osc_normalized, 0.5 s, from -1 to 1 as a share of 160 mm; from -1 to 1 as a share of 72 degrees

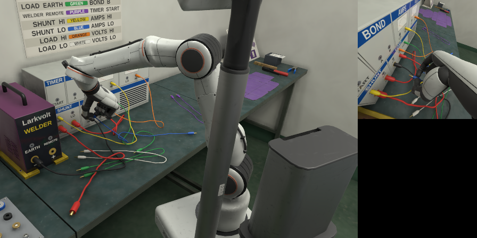R 608 276 126, 25 26 -93, 34 -93 -16, 0, tips 25 54 154, 27 79 155, 9 64 89, -15 61 79, -31 59 72. Base. Camera -440 486 717, 75 -44 -49, -47 -88 8

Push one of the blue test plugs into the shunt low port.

[0.058, 0.118, -0.165, -0.003, -0.007, 0.039, 1.00, 0.000, 0.000, 0.000, 0.000, 0.000, 0.000, 0.000, 0.000, 0.000, 0.000, 0.000, 0.000, 0.000, 0.000, 0.000, 0.000, 0.000, 0.000]
